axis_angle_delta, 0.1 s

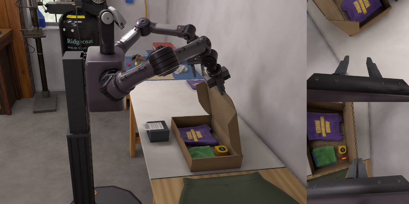R 604 -164 373, 48 14 -86, 87 1 49, 3. L 621 239 314, 21 -20 -96, -77 57 -29, 46. Base. Camera 47 -1327 902, 16 89 -43, 99 -16 4

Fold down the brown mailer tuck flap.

right position: 0.6 0.0 -0.1; rotation: 0.07 -1.00 0.00 7.2; gripper: 0.3
left position: 0.1 0.0 0.0
base: 0.0 0.0 0.0
